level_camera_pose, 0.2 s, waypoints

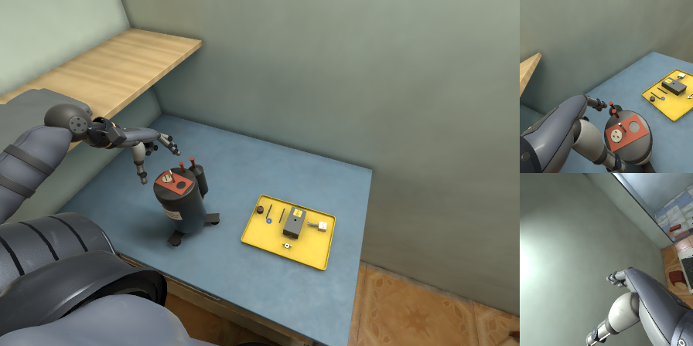R 488 -35 71, 20 6 98, 96 20 -21, 96, tips 15 -12 123, 21 106 124, 4 106 125, -13 107 122, -28 104 102. L -261 490 443, 20 97 -11, -48 -1 -88, 96, tips 15 12 123, 24 -104 125, 6 -106 125, -10 -40 66, -21 -39 59. Base. Head 31 50. Camera 1599, 0 76 65, 100 0 0
R622491268520506598596520479096t500500500i500500500m500500500r500500500l500500500 L435622361520597489452499412096t500500500i500500500m500500500r500500500l500500500 B500500500 E500500

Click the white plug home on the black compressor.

L439622360519598491452501412085t500490502i500510501m500511500 E499500
